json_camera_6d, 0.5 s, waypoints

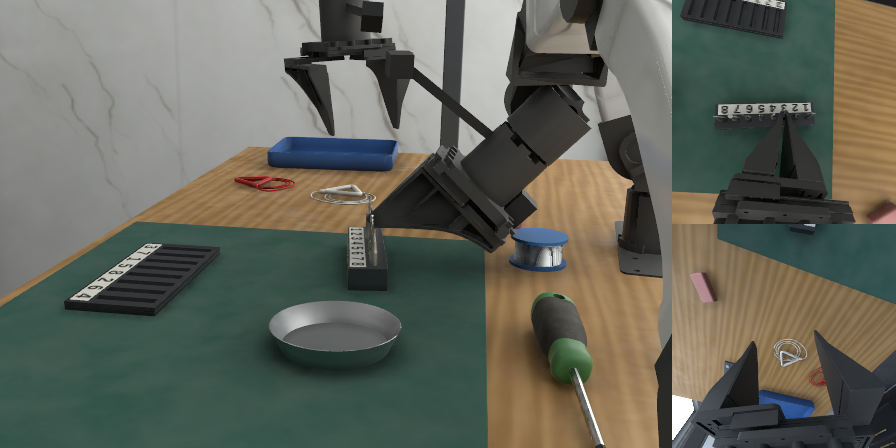R 31 -116 921, 6 97 24, -94 13 -31, 75. L 41 -9 773, -68 66 32, 21 -24 95, 5. Camera 238, 1 -97 -26
{"right": {"position": [0.031, -0.116, 0.921], "rotation": [0.328, 0.207, -0.922, -0.943, 0.135, -0.305], "gripper": 0.075}, "left": {"position": [0.041, -0.009, 0.773], "rotation": [-0.698, -0.716, -0.022, 0.213, -0.236, 0.948], "gripper": 0.005}}

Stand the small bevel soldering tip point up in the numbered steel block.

{"right": {"position": [0.031, -0.116, 0.921], "rotation": [0.328, 0.207, -0.922, -0.943, 0.134, -0.306], "gripper": 0.075}, "left": {"position": [0.044, -0.006, 0.776], "rotation": [-0.693, -0.721, -0.025, 0.219, -0.244, 0.945], "gripper": 0.000}}
